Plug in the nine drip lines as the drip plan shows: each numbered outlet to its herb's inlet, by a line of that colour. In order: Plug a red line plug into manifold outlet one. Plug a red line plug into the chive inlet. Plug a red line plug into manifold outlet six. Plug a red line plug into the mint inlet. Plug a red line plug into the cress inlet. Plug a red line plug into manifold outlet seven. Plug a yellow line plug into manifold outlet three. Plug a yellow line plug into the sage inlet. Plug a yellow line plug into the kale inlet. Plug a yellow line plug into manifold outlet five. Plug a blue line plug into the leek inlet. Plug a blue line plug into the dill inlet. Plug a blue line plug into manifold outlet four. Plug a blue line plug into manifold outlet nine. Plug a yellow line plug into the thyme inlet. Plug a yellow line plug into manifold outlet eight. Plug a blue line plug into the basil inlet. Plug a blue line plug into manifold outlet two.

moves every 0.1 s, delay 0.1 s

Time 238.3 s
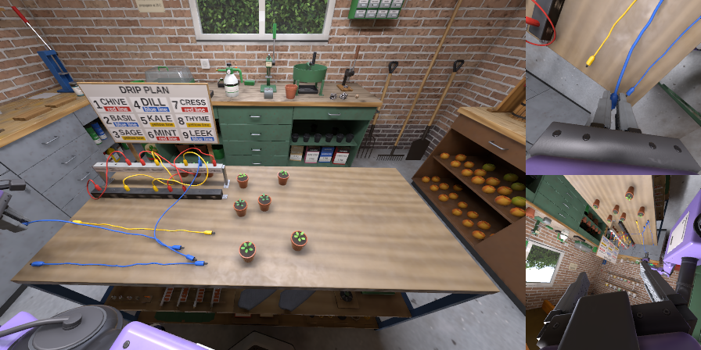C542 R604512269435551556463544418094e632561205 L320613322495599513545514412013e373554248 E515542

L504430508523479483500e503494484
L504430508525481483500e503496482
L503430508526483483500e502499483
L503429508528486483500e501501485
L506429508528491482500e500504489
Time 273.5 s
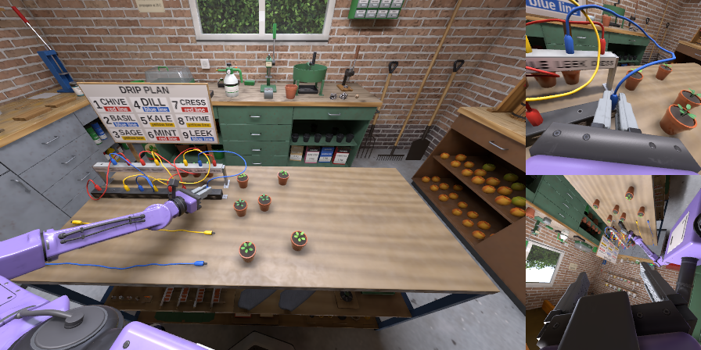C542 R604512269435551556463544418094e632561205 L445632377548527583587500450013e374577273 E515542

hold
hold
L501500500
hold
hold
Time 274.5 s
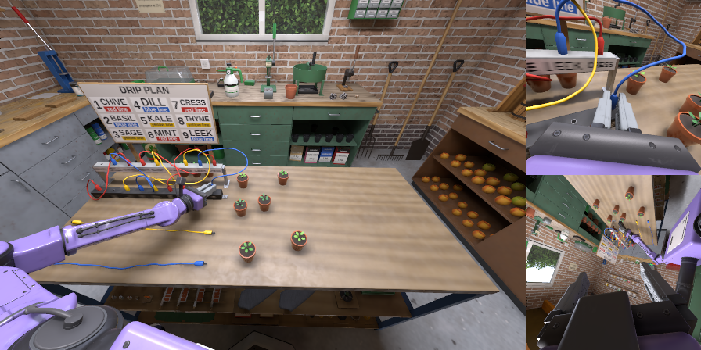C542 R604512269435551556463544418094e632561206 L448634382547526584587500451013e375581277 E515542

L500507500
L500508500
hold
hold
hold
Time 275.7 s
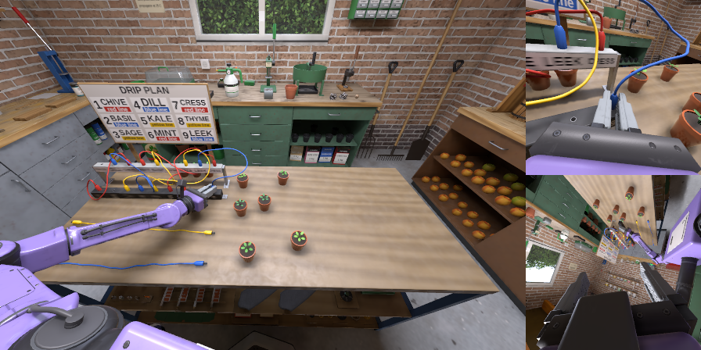C542 R604512269435551556463544418094e632561206 L448636382547525584587501451013e376582278 E515542

L500517500
L500517500
L500512500
L500506499498501500500
L500501499499501500500
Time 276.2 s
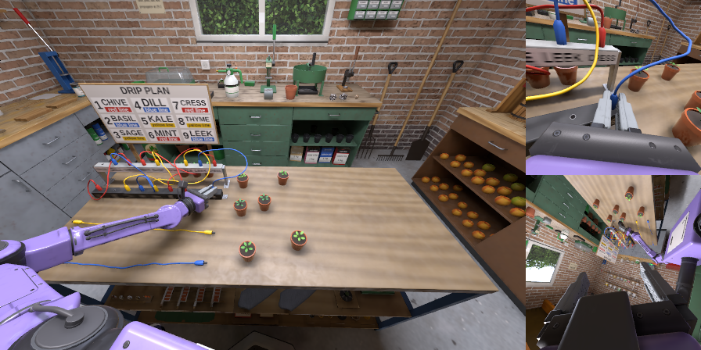C542 R604512269435550556463544418094e631561206 L447638383547525585587501451013e376584280 E515542

L500499499
hold
hold
hold
L500499499500500500516
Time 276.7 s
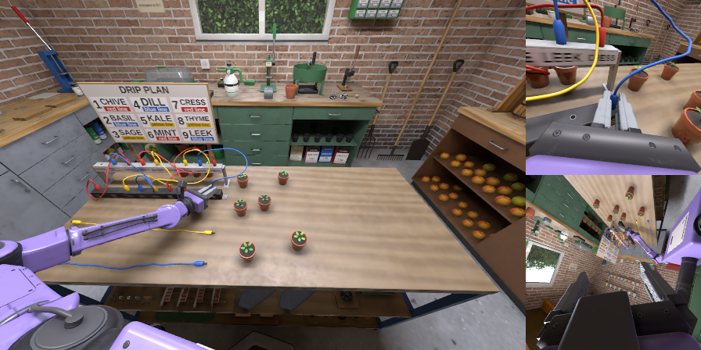C542 R604512269435551556463544418094e632561205 L448637382547526584587500451013e376583278 E515542

hold
hold
L500500500
L497499495
L491496484
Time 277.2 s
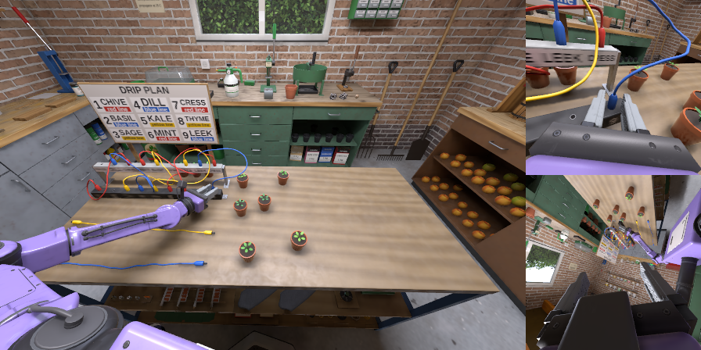C542 R604512269435551556463544418094e632561206 L448637382547526584587500451029e376583278 E515542

L483489470500502504500
L477478459500504508500
L473465458500507514500
L471455465501509518500
L469448475501510522500
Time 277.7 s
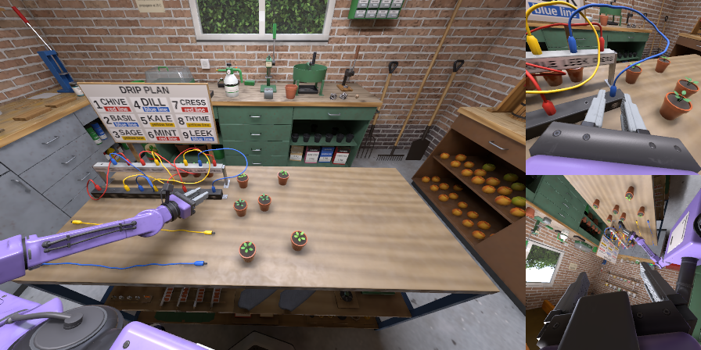C542 R604512269435551556463544418094e632561206 L439629369548530582584509447029e372572267 E515542

L465446485500510523500
L457449490499509525500
L448457491498509526500
L440469490498508526500
L434480490497508526500e501510473
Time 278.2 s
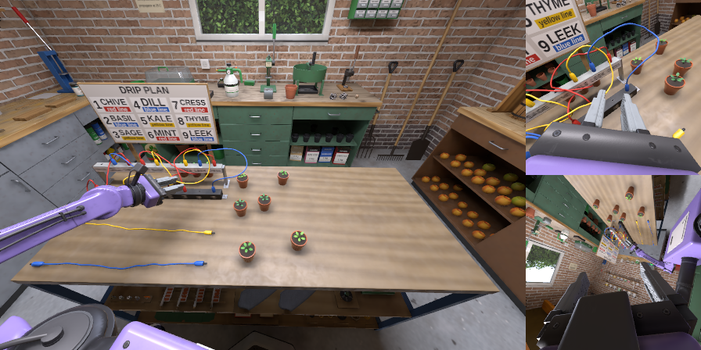C542 R604512269435551556463544418094e632561206 L422609363545547576569536437029e371563246 E515542

L430489490495508525500e501507482
L427496490494507525500
L426500490493506524500
L425502490492506523500
L425503489491505523500
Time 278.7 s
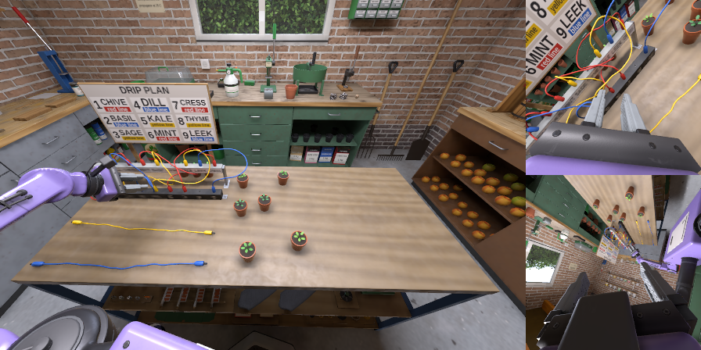C542 R604512269435551556463544418094e632561205 L394606359532566568546551428029e371565238 E515542

L425503489489505522500
L425503488488505522500
L425503489487505521500
L425505488485505521500
L425507488484505520500
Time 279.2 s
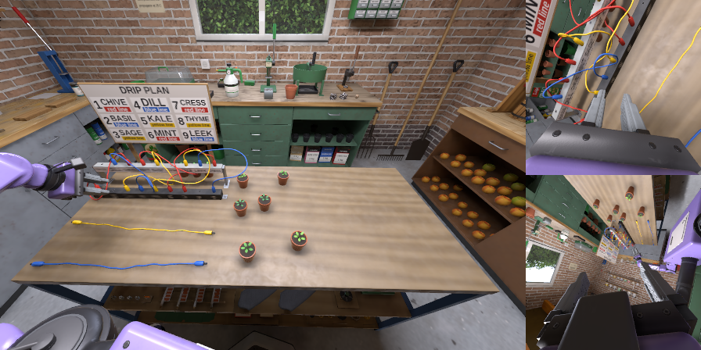C542 R604512269435551556463544418094e632561205 L363607354514583554524550417029e371564241 E515542

L427513487483505520500
L429520487482506520500
L435532488481507520500
L443543489480507519500
L454552490481507517500
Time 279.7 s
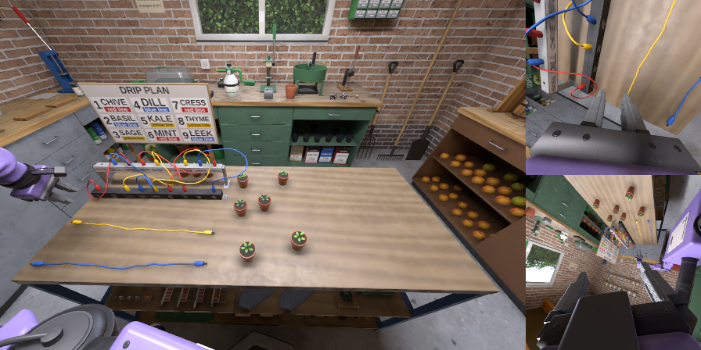C542 R604512269435551556463544418094e632561206 L334615349493595532505532405029e371565253 E515542

L466556492482507516500
L477551494484507513500
L488542496487506511500
L495528497492504507500
L499515499496502504500
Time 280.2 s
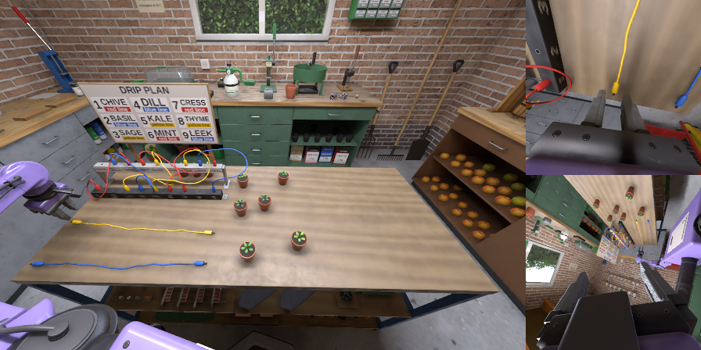C542 R604512269435551556463544418094e632561205 L322635346477597511492510401029e372571265 E515542

hold
L500501500
hold
hold
L495503499503501500500
L490507499505501500500
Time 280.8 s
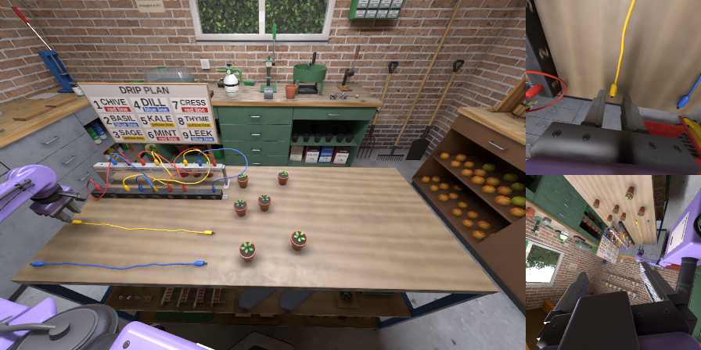C542 R604512269435551556463544418094e632561205 L322638346475596510490507401029e372571266 E515542

L489516500506501500500
L491524501505501500500
L495525502
L498522503
L500517503
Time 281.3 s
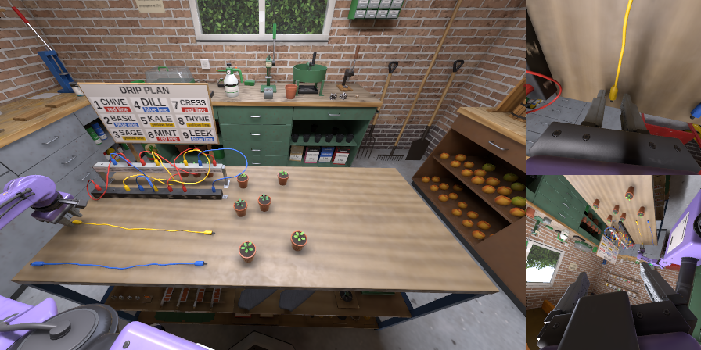C542 R604512269435551556463544418094e632561205 L319645347475596516489514402029e372572266 E515542

L500514501
L501509500
L501505500
L501503500500500499471
hold
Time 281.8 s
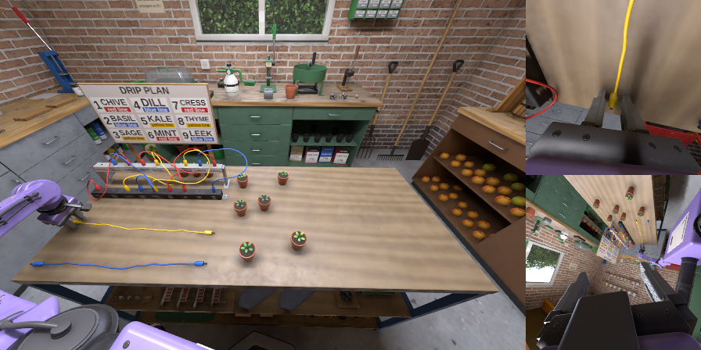C542 R604512269435551556463544418094e631561206 L318649347475595516489514402029e372574268 E515542

hold
hold
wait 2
L499489499
L500475498501499499500
L502456498503496494500
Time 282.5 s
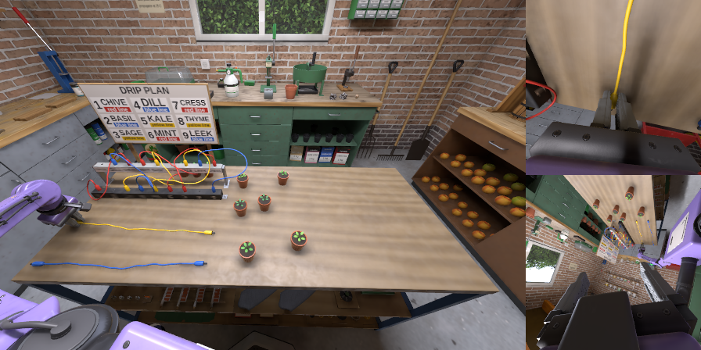C542 R604512269435551556463544418094e632561206 L319649347476596516489514402013e372574268 E515542

L508445500506493487500
L520445507508489480500
L534452516510487474500
L547463525512485471500
L555471531512485470500
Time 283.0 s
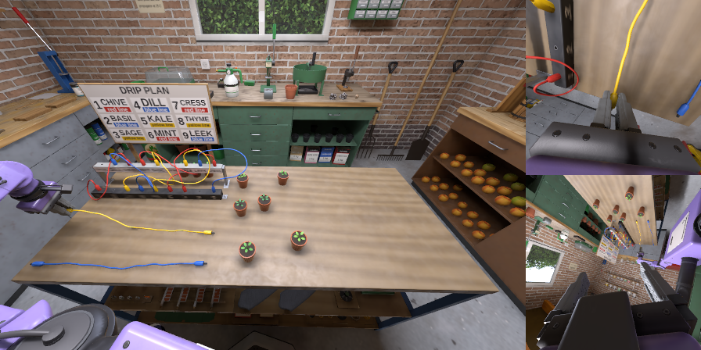C542 R604512269435551556463544418094e632561206 L324630349492597523503523403013e371571264 E515542

L559476533513485470500
L561479534513485470500
L562480535513484470500
L562481535513484470500
L562481536513485469500
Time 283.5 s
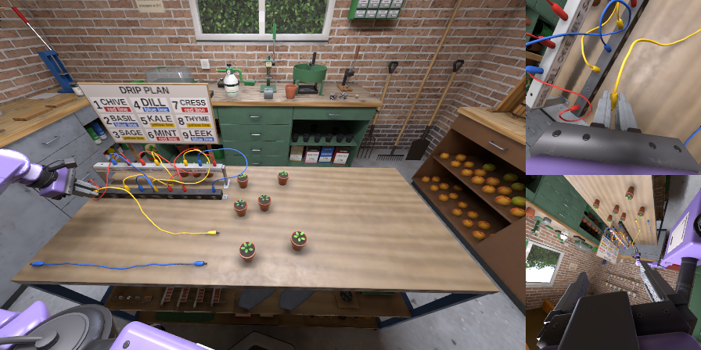C542 R604512269435551556463544418094e632561206 L347619362524588542536532412013e371571263 E515542

L561480535513485469500e499498495
L560480535513484469500e499497495
L559480535513484470500
L558479535513484470500
L557480535513484470500
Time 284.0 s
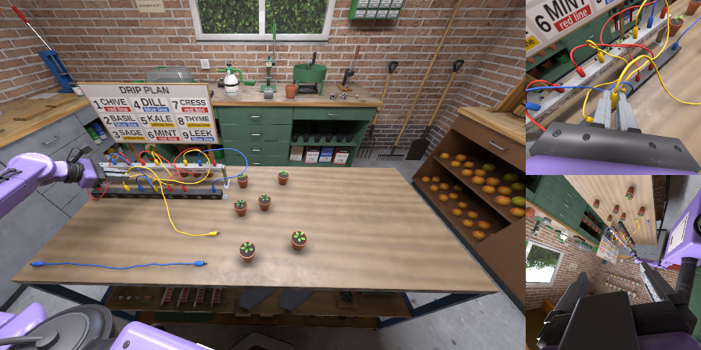C542 R604512269435551556463544418094e632561205 L372611376545563563566524429013e371570261 E515542

L552490538512485471500
L547502542511486474500
L539515545509489479500
L531521544507491485500
L522519538504494491500
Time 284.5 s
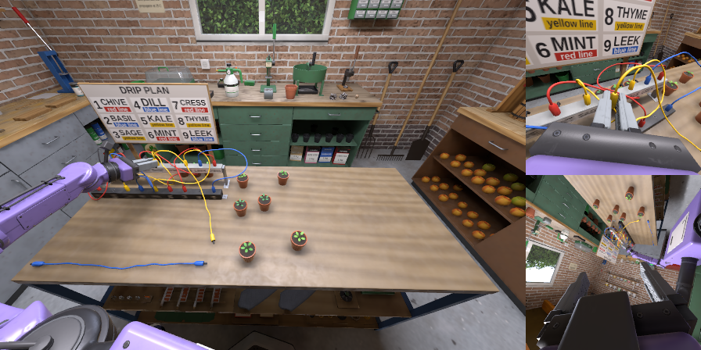C542 R604512269435551556463544418094e632561206 L393608392549533581584505446013e371574266 E515542

L516513529
L510506517
hold
hold
L500500501
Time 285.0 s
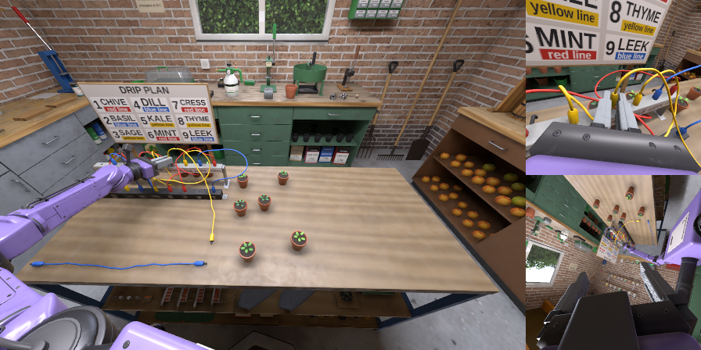C542 R604512269435551556463544418094e632561205 L400614403547526584587500451013e375578276 E515542

hold
hold
hold
hold
L499494498
L499489498
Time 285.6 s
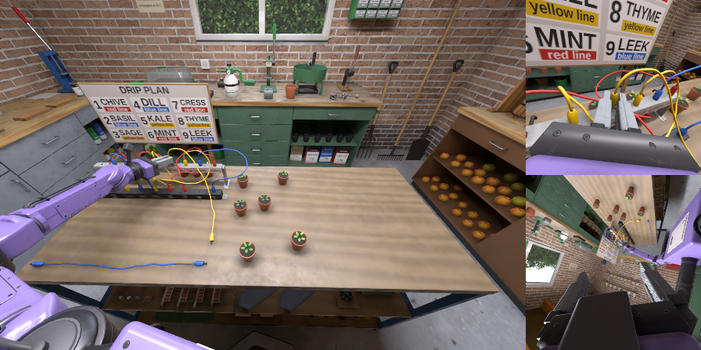C542 R604512269435551556463544418094e632561205 L400614404547526584587500451013e375578276 E515542

L503489504
L510494510
L511503511
L507509508
L503511504
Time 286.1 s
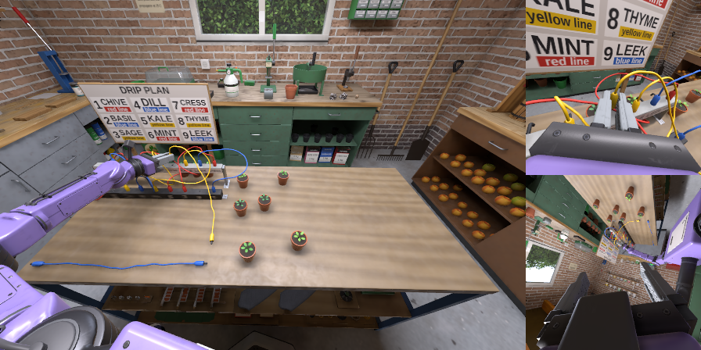C542 R604512269435551556463544418094e632561206 L402611406548526584587500451013e375578278 E515542

L500509500
L497505496
L495503492
L491501488
L488500483
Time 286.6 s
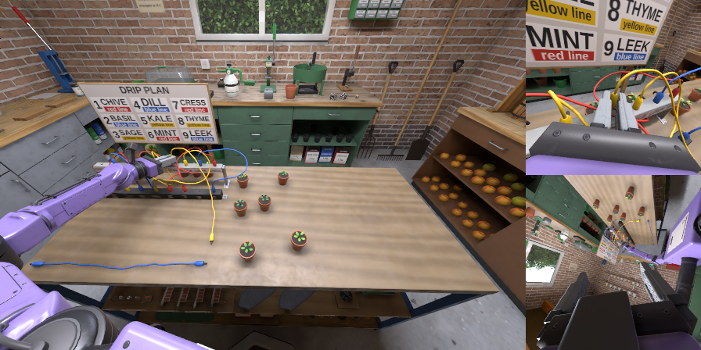C542 R604512269435551556463544418094e632561205 L402614405547526584587500451013e376578278 E515542

L486500480
L487500478
L490500481
L495500487
L501499499
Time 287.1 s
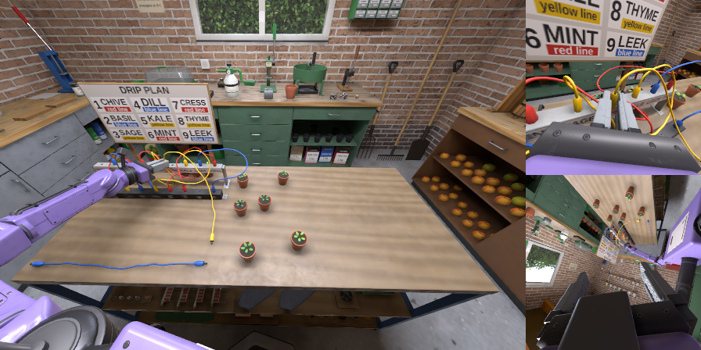C542 R604512269435551556463544418094e632561206 L397614398547526584587500451013e373576271 E515542

L505498510
L509497519
L510497521
L508498516
hold
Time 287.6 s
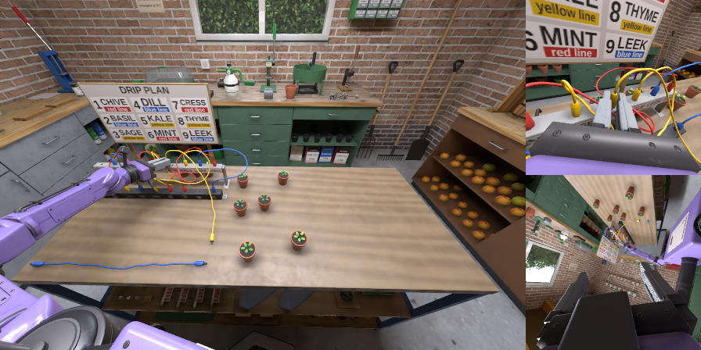C542 R604512269435551556463544418094e632561205 L399614401548526584587500451013e374577274 E515542

hold
hold
hold
hold
L500501500
L499502501
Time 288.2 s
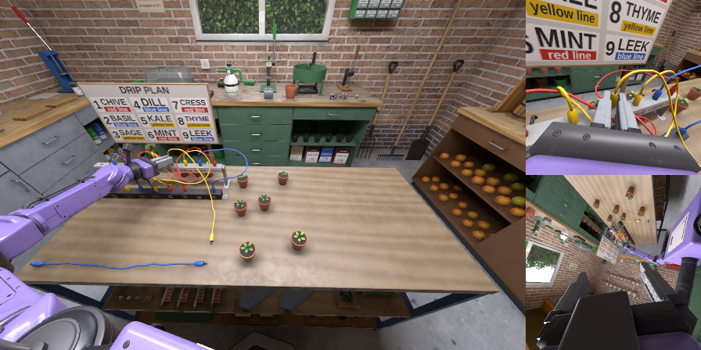C542 R604512269435551556463544418094e632561205 L400613403547526584587500451013e375577276 E515542

L499505501
L500506501
L500508500
L500508500
hold
